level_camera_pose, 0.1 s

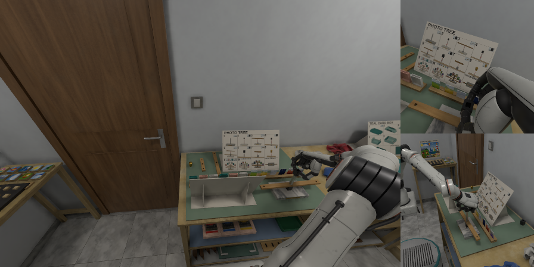R 549 600 527, -37 93 -2, -7 0 100, 9, tips 24 44 154, 25 86 157, 9 64 89, -14 60 80, -31 59 73. Base. Camera 775, 0 53 85, 100 0 0
R637650382463593498493500600009t500500500i500500500m500500500r500500500l500500500 B500500500

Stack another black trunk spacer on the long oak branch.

R637657382463593497493500600000t501512495i502487493l501500500
